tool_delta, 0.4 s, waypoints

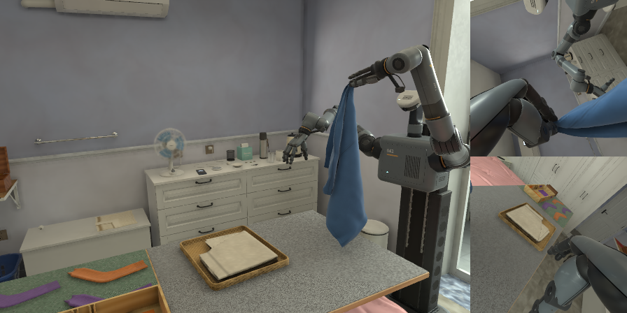R 311 390 1591, 0 100 0, -85 0 -53, 96, tips 17 -13 122, 29 106 124, 6 107 125, -18 107 121. L 470 15 1288, -81 34 48, -48 8 -87, 0, tips 16 -33 122, 23 -47 124, 6 -45 124, -13 -48 121. Base. Camera 1541, -1 22 97, 100 3 0

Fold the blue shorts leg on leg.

R500499500 L500495501513500514500t504469486i499518491m500508495r500500500
